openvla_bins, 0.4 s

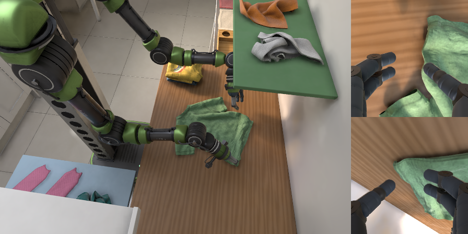R 233 178 927, 47 36 80, -68 -43 59, 40, tips 0 -29 146, 12 28 147, -12 28 147. L 331 -72 1096, 39 64 65, -39 76 -51, 39, tips 0 29 146, 12 -27 147, -12 -27 147. Base. Camera 1766, 0 -51 -86

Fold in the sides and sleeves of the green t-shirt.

91 115 134 144 131 181 80 128 128 128 128 128 128 128 128 128 114 123 129 148 143 141 79 128 128 128 128 128 128 128 128 128 128 128 128
